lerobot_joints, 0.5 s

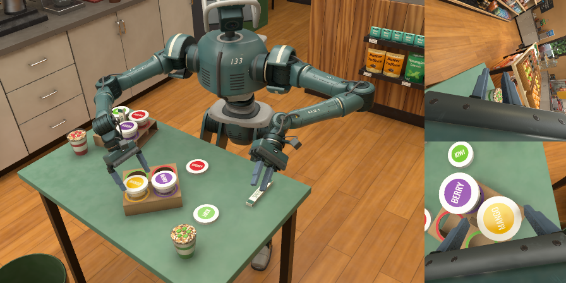R joints 77 38 -74 77 -82 72 -42, 575 -142 119, 12 48 -87, 97 -23 0, 103. L joints 96 69 -97 116 31 -49 -60, 589 307 238, 91 -1 -42, 31 -66 69, 24. Torso joints 393. Base. Camera 1454 598 1048, -73 -36 -58, -40 91 -6
{"right_j1.pos": 77.2, "right_j2.pos": 38.4, "right_j3.pos": -74.2, "right_j4.pos": 77.1, "right_j5.pos": -82.1, "right_j6.pos": 72.3, "right_j7.pos": -42.1, "right_grip.pos": 93, "left_j1.pos": 95.5, "left_j2.pos": 69.2, "left_j3.pos": -97.2, "left_j4.pos": 115.8, "left_j5.pos": 31.3, "left_j6.pos": -49.4, "left_j7.pos": -59.9, "left_grip.pos": 22, "t1.pos": 393.3, "forward.pos": 0.0, "left.pos": 0.0, "turn_left.pos": 0.0}

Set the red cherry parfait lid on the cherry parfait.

{"right_j1.pos": 78.0, "right_j2.pos": 52.4, "right_j3.pos": -72.3, "right_j4.pos": 100.5, "right_j5.pos": -79.2, "right_j6.pos": 78.4, "right_j7.pos": -40.7, "right_grip.pos": 94, "left_j1.pos": 95.5, "left_j2.pos": 69.2, "left_j3.pos": -97.2, "left_j4.pos": 115.8, "left_j5.pos": 31.4, "left_j6.pos": -49.4, "left_j7.pos": -60.0, "left_grip.pos": 22, "t1.pos": 393.2, "forward.pos": 0.0, "left.pos": 0.2, "turn_left.pos": 0.0}
